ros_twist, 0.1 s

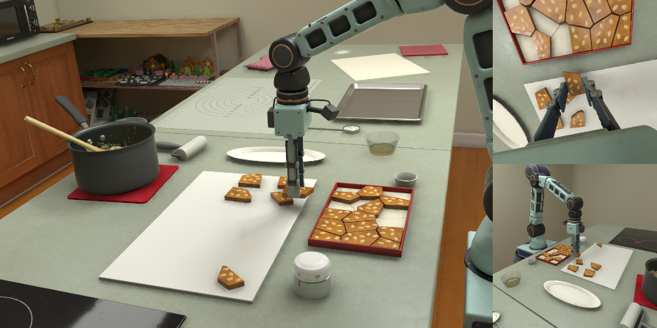R 448 -73 66, 1 0 -100, -9 100 0, 35. Base. Camera 130 945 574, 36 -85 -39, -93 -36 -8

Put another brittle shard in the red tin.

twist: {linear: {x: -0.172, y: -0.177, z: -0.011}, angular: {x: -0.01, y: -0.01, z: -0.11}}
gripper: {position: 0.031}
cmd_vel: {linear: {x: 0.000, y: 0.000}, angular: {z: 0.00}}
